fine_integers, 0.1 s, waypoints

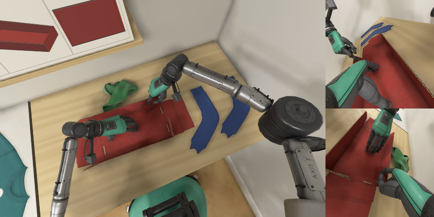R 575 -169 59, -8 -26 -96, 29 92 -27, 0, tips 33 78 95, 29 110 121, 6 40 64, -10 38 59, -22 37 55. L 505 48 15, 2 -3 -100, 0 100 -3, 96, tips 15 11 122, 21 -106 124, 4 -107 125, -13 -107 122, -28 -103 103. Base. Camera 300 -54 676, 35 -14 -93, -38 -93 0
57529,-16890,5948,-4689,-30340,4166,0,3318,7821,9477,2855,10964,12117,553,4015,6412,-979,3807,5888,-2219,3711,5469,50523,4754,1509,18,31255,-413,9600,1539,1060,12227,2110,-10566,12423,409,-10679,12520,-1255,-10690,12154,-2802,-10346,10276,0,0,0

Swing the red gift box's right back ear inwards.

57766,-16828,5861,-4648,-30279,4167,0,3317,7900,9461,2813,10962,12110,549,4036,6472,-982,3814,5882,-2165,3717,5527,50282,5029,-240,-20,31514,3,8662,1249,779,12294,2111,-10564,12424,505,-10130,12713,-1256,-10691,12154,-2816,-10436,10223,1,-34,1
